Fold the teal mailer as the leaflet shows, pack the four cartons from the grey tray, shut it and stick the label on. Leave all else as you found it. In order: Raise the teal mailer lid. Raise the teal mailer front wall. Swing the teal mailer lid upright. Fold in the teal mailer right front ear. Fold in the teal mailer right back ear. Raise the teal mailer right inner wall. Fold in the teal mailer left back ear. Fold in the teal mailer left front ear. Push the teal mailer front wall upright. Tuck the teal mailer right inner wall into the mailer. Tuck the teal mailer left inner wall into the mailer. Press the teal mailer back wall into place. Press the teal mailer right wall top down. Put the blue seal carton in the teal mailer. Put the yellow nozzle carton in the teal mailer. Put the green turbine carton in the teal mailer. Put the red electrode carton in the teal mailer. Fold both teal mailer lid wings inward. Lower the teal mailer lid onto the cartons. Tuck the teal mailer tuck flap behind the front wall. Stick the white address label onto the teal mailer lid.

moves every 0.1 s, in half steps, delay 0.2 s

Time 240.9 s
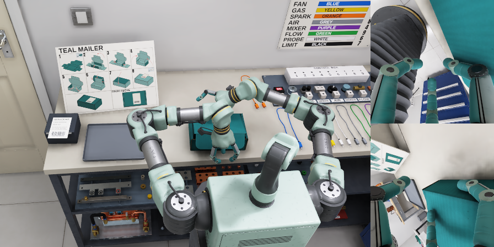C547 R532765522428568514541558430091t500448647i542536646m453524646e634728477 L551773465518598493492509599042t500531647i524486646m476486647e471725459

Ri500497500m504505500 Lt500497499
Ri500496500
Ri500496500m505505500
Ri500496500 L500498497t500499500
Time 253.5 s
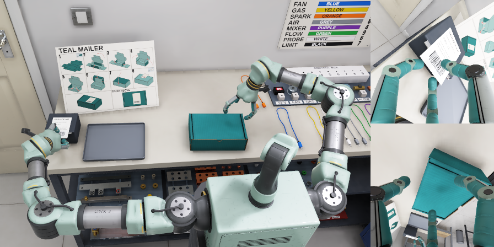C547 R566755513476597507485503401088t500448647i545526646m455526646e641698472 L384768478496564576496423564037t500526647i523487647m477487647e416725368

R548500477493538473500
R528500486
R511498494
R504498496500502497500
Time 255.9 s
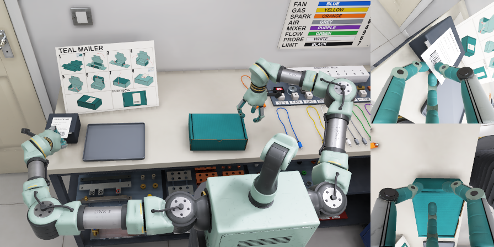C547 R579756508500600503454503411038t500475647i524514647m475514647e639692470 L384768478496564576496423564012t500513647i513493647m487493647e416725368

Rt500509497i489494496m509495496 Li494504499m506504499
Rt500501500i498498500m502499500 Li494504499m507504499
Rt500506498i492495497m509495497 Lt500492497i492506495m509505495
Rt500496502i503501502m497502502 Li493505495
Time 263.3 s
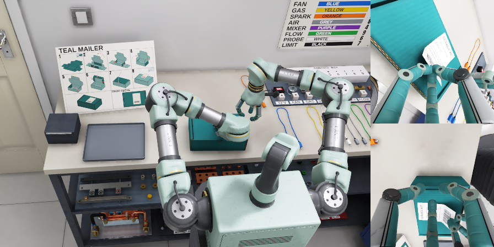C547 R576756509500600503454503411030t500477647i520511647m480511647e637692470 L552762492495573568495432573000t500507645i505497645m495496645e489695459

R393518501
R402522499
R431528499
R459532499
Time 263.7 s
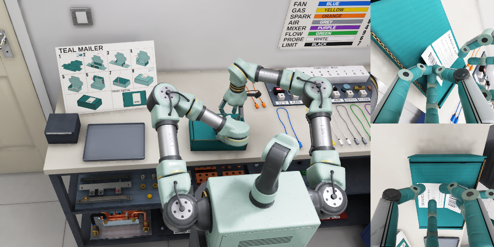C547 R558759510501600503454503411030t500477647i520511647m480511647e621694474 L552765491496573569495431572000t500506645i505496645m495496646e490695460

R483534497
R494530497
R500522497
hold
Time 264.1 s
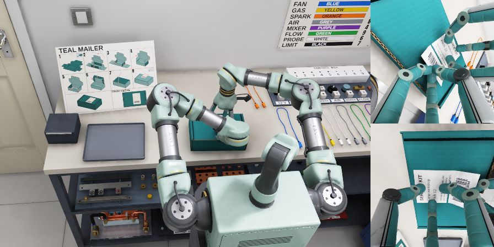C547 R551765510501600503454503411030t500477647i520511647m480511647e612698475 L552765491496573569495431572000t500506645i505496645m495496646e490695460

hold
hold
L497500500t500474480i468520467m532520467
L497498500t500488491i482511485m517511485
L497496500t500505499i503499498m497500498
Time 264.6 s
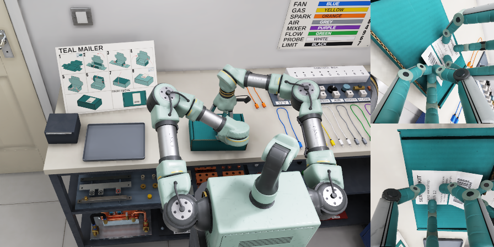C547 R551766510500600503454503411029t500477647i520511646m481511646e612699476 L552765491496573569495431572000t500506645i505496645m495496646e490696460

L497494500t500511502i511494501m489495501
Ri500500501 L497492500t500512503
R500508497500500500500m499500501 L497490497t500510503i512494503
L496488490494498500500t500503501i513495504m496498501
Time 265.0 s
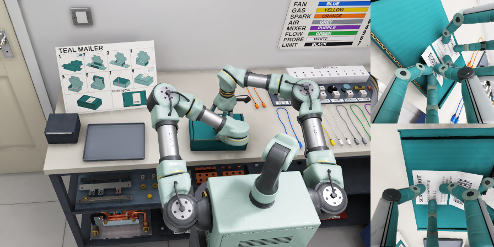C547 R551766510500600503454503411029t500477646i520512646m481512646e612699476 L552765492496573568495432573007t500514645i507495644m490494645e490696460

L496486482490498499500i513496503
Rm499500501 L497484477484498499500i511497502
L497484472483500500500
L498482465480500500500t500499499
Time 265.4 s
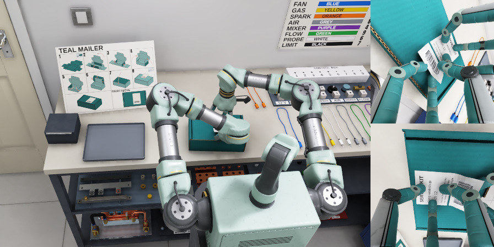C547 R550766509499600503454502411029t500478646i519512646m481512646e613699476 L552764490495575566494434575022t500519647i516490647m484491647e490695460

Ri502498501 L500482455479500499500
Ri503498501m497498501 L502480449475500497500i499499500
Ri503497501 L502484452475500497500i495501499
R504510501i504498501 L501490467i494502499
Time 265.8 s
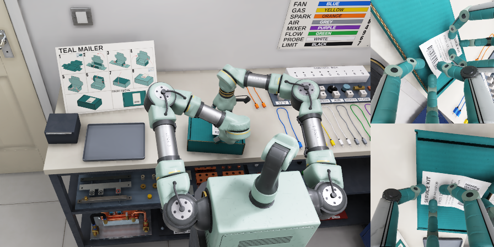C547 R550765509500600503454502411028t500478646i518512646m482512646e613699476 L551762484496582557494443582025t500518646i522489647m484491647e488694459

Rt500499501m496499502 L501494482489500500500
hold
Ri505498502 L501498499
Rt500498501
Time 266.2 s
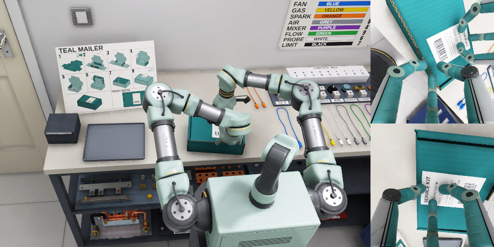C547 R550765509500600503454503411028t500478646i518511646m482512646e612699476 L552760479497587549494451587022t500518646i517490647m484491647e486693458

Rm495498501
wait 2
Ri505500501m495499501 L503500500
Rm496500501
hold
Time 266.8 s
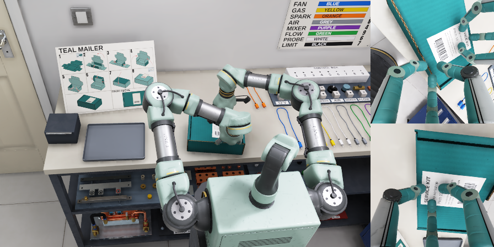C547 R550765509500600503454503411028t500478647i519510646m480510647e612699476 L552760479496588548494452587021t500518646i516491647m484491647e486693458

Rt500497501
Ri504501502
Rm496500502
Rt500496501m496501502
R504500496 L483490500499500499500
R504480487500504500500i505501502 L455476500494502497500
R503472477t500500499 L417464502490506493500
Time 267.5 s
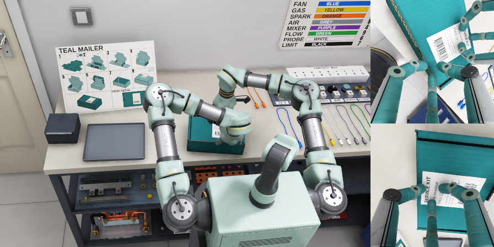C547 R550765509500600503454503411029t500478647i520511646m480511646e613699476 L552760479496588548494452587021t500518646i516491647m484491647e487694458

R498472465500506500500t500502499i502501500m499501500 L383462500486510492500
R497480458501506499500i497500499m503500499 L363464497483510489500
R497490455500506497500 L354470497483512489500
R497494458500506500500t500501500i497500499m503500499 L353470499483512489500
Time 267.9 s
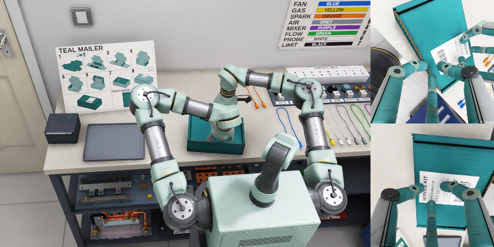C547 R551763507499600503452502412035t500476647i524511648m477511648e614696475 L541756480500590544495456590021t500518646i516491647m484491647e472693453

R500496458500506500500 L352472500483512489500
R500496458499506501500 L353472501482512487500
R500496458500506500500 L354472500482512487500
R500502463500506500500 L373474498484510490500
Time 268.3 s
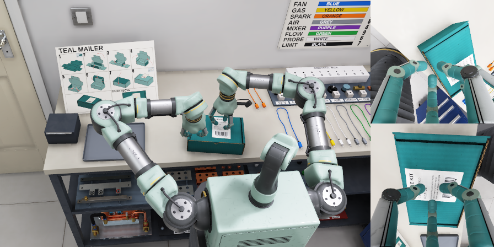C547 R550762500500600503449503414031t500477646i520511647m480512647e616695474 L517752479509594534499466594021t500518646i516491647m484491647e445698437

R500514472 L405480499490508493500
R501524482 L445486499493506496500
R504532490499502501500 L475492500
R504526496
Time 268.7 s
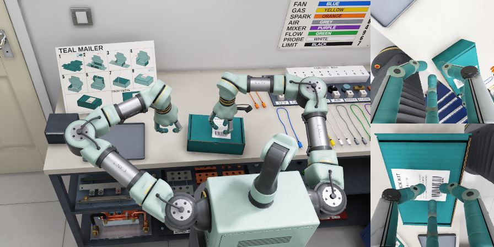C547 R549762494500600504446503416030t500477646i520511647m480512647e617695474 L495748479517595525502474597021t500518646i516491647m484491647e431702421

R503516497
R506486497
R511446494
R532416490
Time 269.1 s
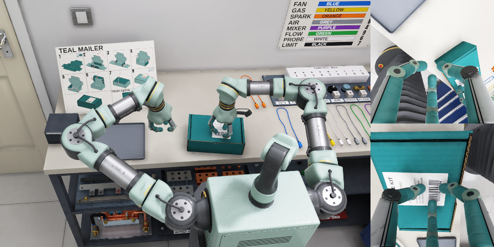C547 R549766493500600503445503416030t500477646i520511646m480511646e617697475 L491747479518596523504476597021t500518646i516491647m484491647e430702419

R563406481
R593420471
R609434466
R616442465
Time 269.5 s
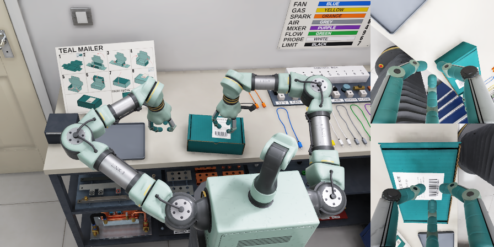C547 R553756492500600503445503416030t500477646i520511646m480512647e622691473 L491747479518596523504476597021t500518646i516491647m484491647e430702419

R617446464499500499500
R617446464
R616446462
R616446462
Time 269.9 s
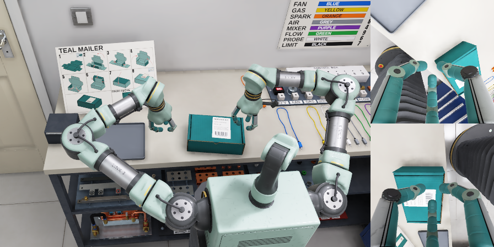C547 R572746486500600503445503416030t500477646i520511647m480512647e640685466 L491747479518596523504476597021t500518646i516491647m484491647e430702419

R617446464
R597456469
R561472481
hold
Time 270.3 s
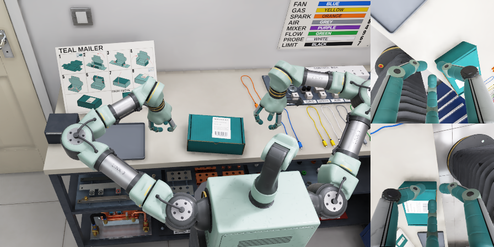C547 R591737481500600503445503416030t500477646i520511647m480512647e658681456 L491747479518596523504476597021t500518646i516491647m484491647e430702419

hold
hold
R500498497
hold
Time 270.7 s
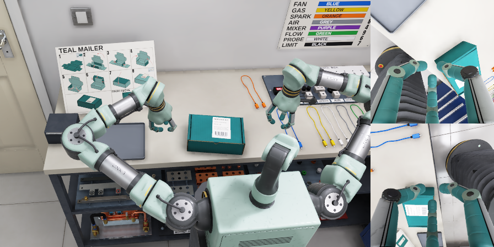C547 R599734478500600503445502416030t500477646i520511647m480512647e664681451 L491747479518596523504476597021t500518646i516491647m484491647e430702419

hold
R503498497 L501496496
R503498497 L501496496
L501496496
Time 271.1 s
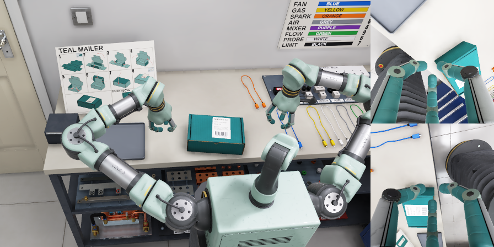C547 R599734478500600503445503416030t500477646i520511647m480512647e664680451 L491747479518596523504476597021t500518646i516491647m484491647e430702419

hold
hold
hold
hold
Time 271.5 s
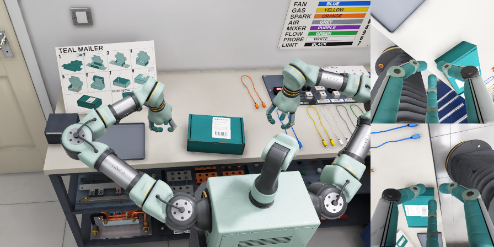C547 R599734478500600503445503416030t500477646i520511647m480512647e664681451 L491747479518596523504476597021t500518646i516491647m484491647e430702419

hold
hold
hold
hold
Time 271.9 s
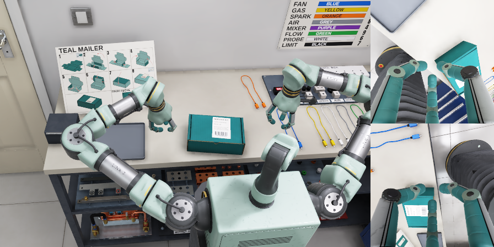C547 R599734478500600503445503416030t500477646i520511647m480512647e664681451 L491747479518596523504476597021t500518646i516491647m484491647e430702419

done
